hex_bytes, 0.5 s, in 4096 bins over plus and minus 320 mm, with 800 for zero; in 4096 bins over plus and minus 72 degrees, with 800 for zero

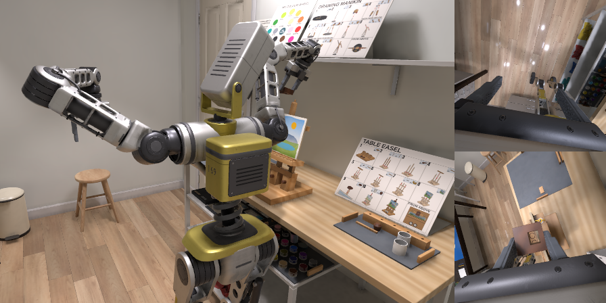R 282 137 1470, -41 89 22, 87 30 40, 53. L -465 283 1075, 0 100 0, 85 0 53, 110. Base. Camera 612, 1 29 96, 100 -3 0

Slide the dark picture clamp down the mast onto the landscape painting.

7138A47CA7DC8077169A9800800800800800800000800800800
